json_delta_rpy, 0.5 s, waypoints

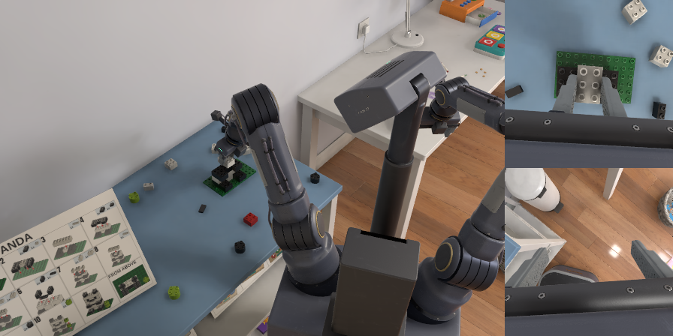R 509 -82 219, 36 13 -92, 33 -95 -1, 110. L 362 511 104, 18 36 -91, 90 -45 0, 30. Base. Camera -766 27 1193, 69 24 -68, 30 -95 -3

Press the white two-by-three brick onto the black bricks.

{"right": {"position": {"x": 0.1, "y": 0.3, "z": 0.0}, "rotation": {"roll": 0.1, "pitch": 0.0, "yaw": 0.0}}, "left": {"position": {"x": -1.8, "y": -2.2, "z": -1.3}, "rotation": {"roll": -0.1, "pitch": 0.2, "yaw": 0.0}, "grip": 0.00}, "base": {"forward": -0.1, "left": 0.3, "turn_left": -0.1}}
